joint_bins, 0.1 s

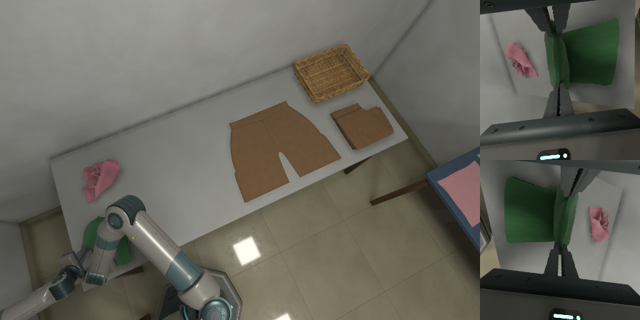R joints 107 -8 -126 114 65 -73 53, 545 54 156, 54 -13 -83, 81 -20 56, 7. L joints 91 47 -114 132 39 -66 -1, 578 181 157, 54 -14 -83, -81 15 -56, 3. Torso joints 774. Base. Camera 179 -375 1519, 26 -20 -94, -54 -84 3

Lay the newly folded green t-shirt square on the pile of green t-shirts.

121 126 131 130 123 117 132 8 123 130 126 132 118 124 132 1 128 128 128 128
